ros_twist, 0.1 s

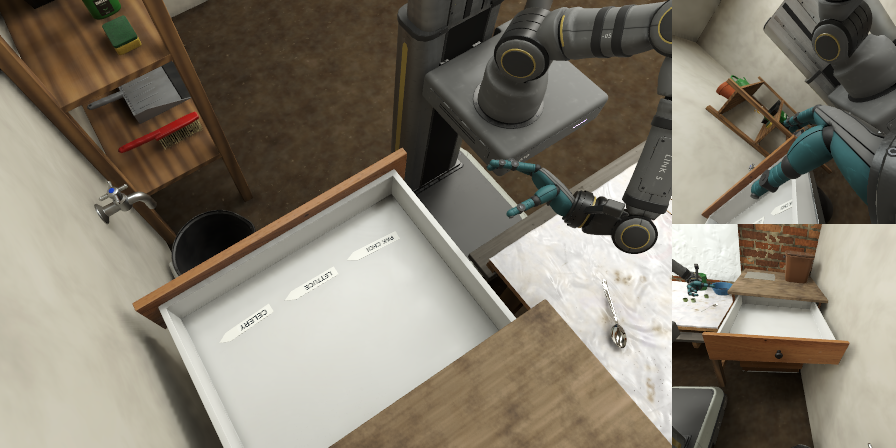R 260 -219 199, -40 -92 5, -92 40 -3, 81, tips 13 -10 103, 18 89 104, 3 90 105. Camera 487 -638 941, -40 18 -90, 53 85 -7

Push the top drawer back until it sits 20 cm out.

twist: {linear: {x: -0.039, y: -0.038, z: -0.011}, angular: {x: -0.21, y: -0.87, z: -0.89}}
gripper: {position: 0.081}
thumb: {thumb_x: 0.000, thumb_y: 0.000, thumb_z: 0.000}
index: {index_x: 0.000, index_y: 0.000, index_z: 0.000}
middle: {middle_x: 0.000, middle_y: 0.000, middle_z: 0.000}
